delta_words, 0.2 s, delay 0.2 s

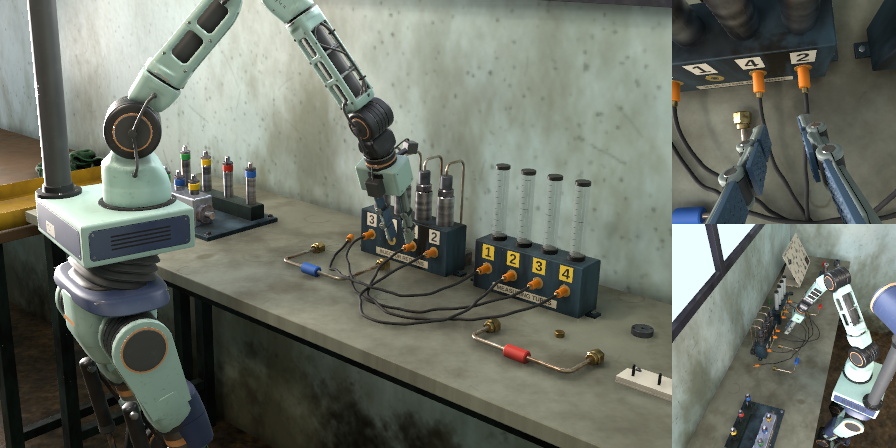R 136 587 1811, 24 91 34, 82 -1 -57, 32. Base. Camera 700, 0 30 95, 100 -1 0

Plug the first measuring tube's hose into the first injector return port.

R left 80 down 8 away 69 ccw 6 tipleft 1 B500500500
